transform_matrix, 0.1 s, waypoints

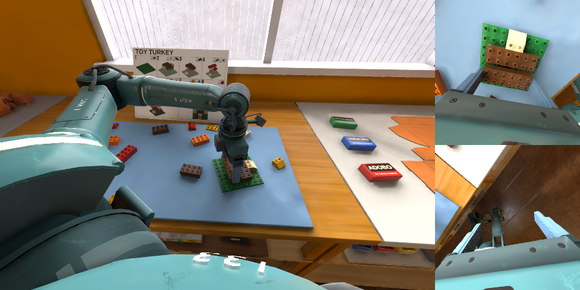R 359 -319 300, 0 0 -100, 0 -100 0, 110. L 381 225 46, 0 0 -100, -62 -78 0, 94. Base. Head 38 41. Camera 96 52 417, 59 46 -66, 61 -79 0
right matrix: 1.000 0.000 0.000 0.359 0.000 -1.000 0.001 -0.319 0.000 -0.001 -1.000 0.300; gripper: 0.110
left matrix: 0.784 -0.620 -0.002 0.381 -0.621 -0.784 -0.001 0.225 0.000 0.002 -1.000 0.046; gripper: 0.094
base: 0.000 0.000 0.000
head: 0.660 0.719

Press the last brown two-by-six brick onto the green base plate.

left matrix: 0.784 -0.620 -0.002 0.386 -0.620 -0.784 -0.001 0.221 0.000 0.002 -1.000 0.038; gripper: 0.084
head: 0.645 0.719
